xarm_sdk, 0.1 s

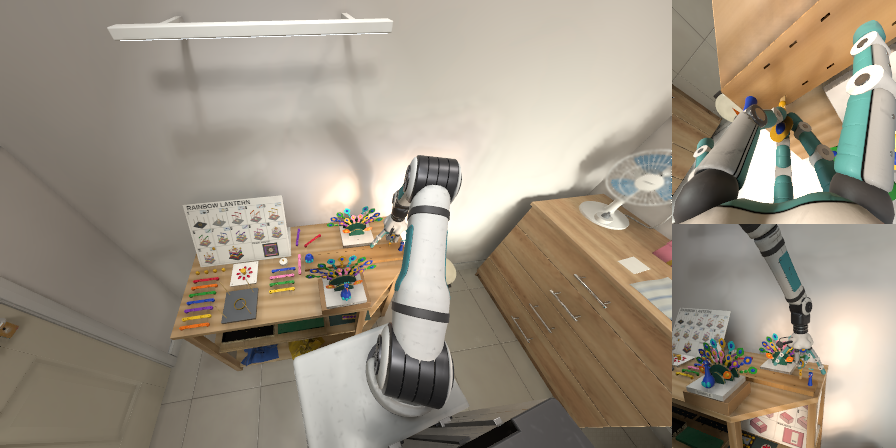R 575 -305 90, 4 -1 -100, 98 -19 5, 2, tips 0 -9 147, 101 -33 139, 6 6 149, -7 7 147, -103 -34 137. Base. Camera 18 159 938, 63 -22 -74, -32 -95 0
arm.set_servo_cartesian([575.2, -305.3, 89.7, 177.4, 0.4, 79.0])
arm.set_gripper_position(10)
arm.move_thumb(0.0, -8.8, 146.8)
arm.move_index(101.1, -32.8, 138.7)
arm.move_middle(6.3, 5.7, 148.8)
arm.move_ring(-6.6, 6.9, 147.5)
arm.move_little(-103.5, -33.7, 136.8)
base.move(0.0, 0.0, 0.0)

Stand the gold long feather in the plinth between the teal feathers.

arm.set_servo_cartesian([576.8, -304.4, 114.7, 177.4, 0.4, 79.0])
arm.set_gripper_position(0)
arm.move_thumb(0.0, -4.9, 144.7)
arm.move_index(102.4, -33.1, 137.3)
arm.move_middle(1.2, 1.5, 145.6)
arm.move_ring(-2.8, 2.9, 144.4)
arm.move_little(-101.2, -33.1, 138.6)
